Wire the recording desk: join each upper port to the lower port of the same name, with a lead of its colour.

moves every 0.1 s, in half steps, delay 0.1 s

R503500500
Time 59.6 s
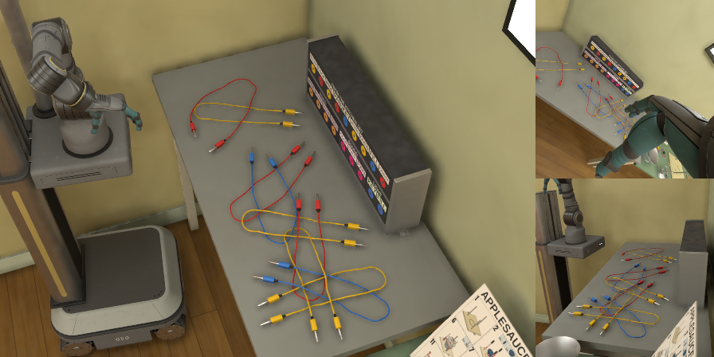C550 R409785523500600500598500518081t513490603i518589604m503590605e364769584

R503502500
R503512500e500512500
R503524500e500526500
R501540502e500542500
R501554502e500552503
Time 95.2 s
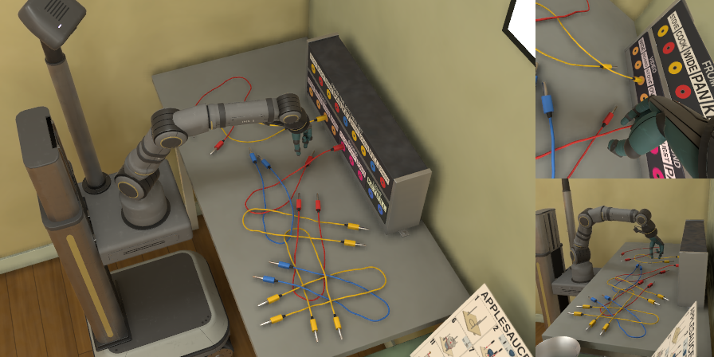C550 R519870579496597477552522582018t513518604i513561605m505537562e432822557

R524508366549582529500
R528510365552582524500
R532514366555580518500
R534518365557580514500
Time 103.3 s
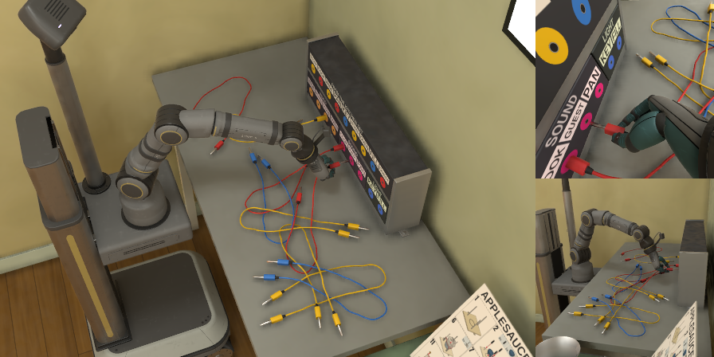C550 R540879572544561566521564426002t513529604i513550605m505538553e433822560

R511500504
R515500505
R515500505
R515500505
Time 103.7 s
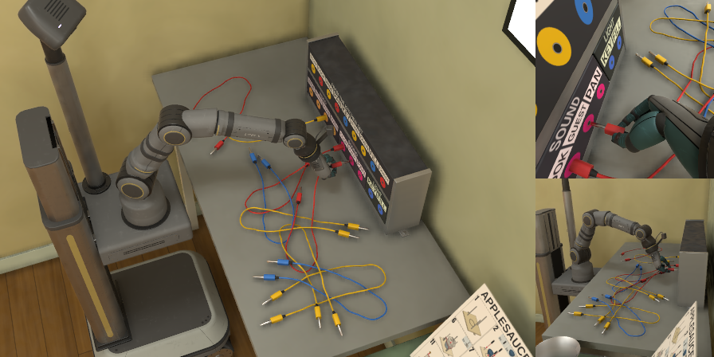C550 R541879572545562565518564426002t513529604i513550605m505538553e435823561

R515498505
R515498505
R512500505
hold
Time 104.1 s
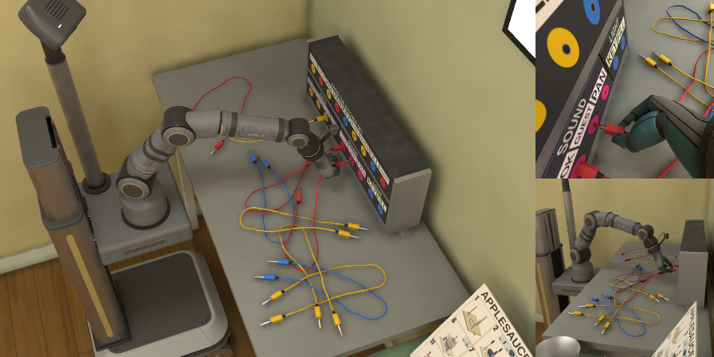C550 R544879573545562565518564426002t513529604i513550605m505538553e437825561

R504500502
hold
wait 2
R507500502t502522490i504477489
R515500505t503526487i505473486
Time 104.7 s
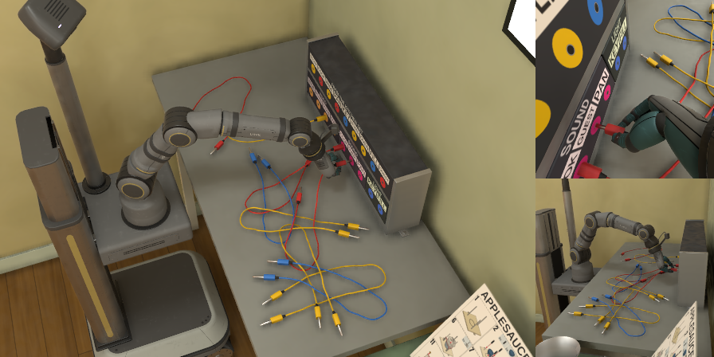C550 R544879573545562565518564426002t513529604i513550605m505538553e438825561

R523500509t503527487i505472485
R532498512
R535498512
R535498512
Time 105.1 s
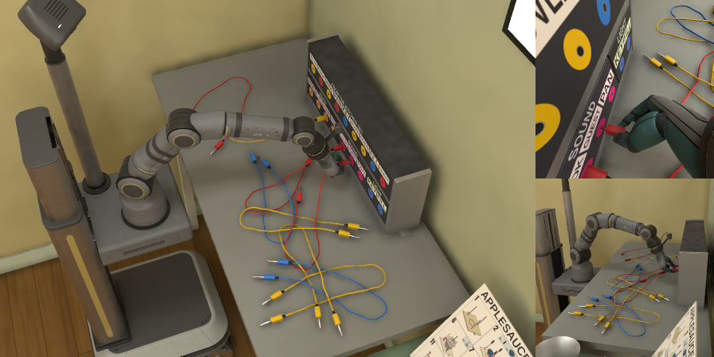C550 R547879574544562565518564426001t511530604i514550605m505538553e441827562

R532500512
R528500511
R521500509
hold
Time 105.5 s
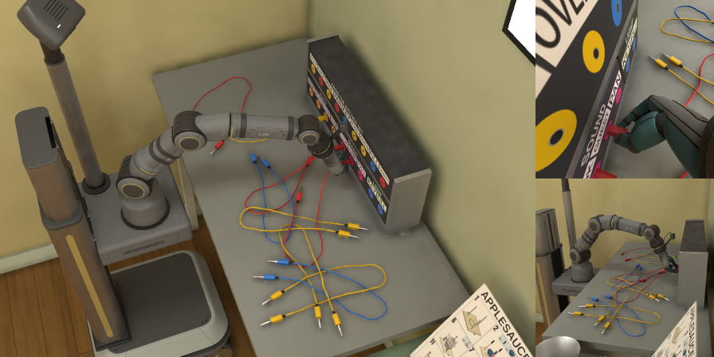C550 R550879575544562564518564425001t509530603i513550605m505538553e444830562

R517500507
hold
hold
hold
R500502503
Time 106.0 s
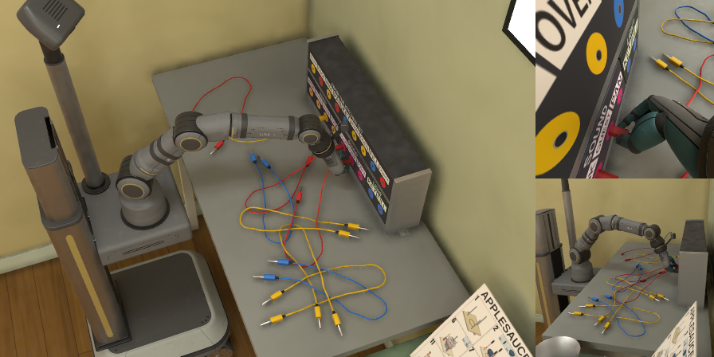C550 R551879575544562564518564425001t507531603i513550605m505538553e445831562

R489502499
R487502498
R490500498500500500500
hold
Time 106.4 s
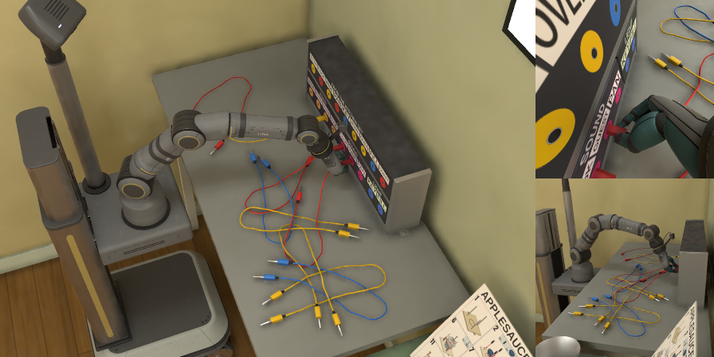C550 R550879575545562564518564426001t510530604i514550605m505538553e443829562

hold
hold
Rt504526487
hold
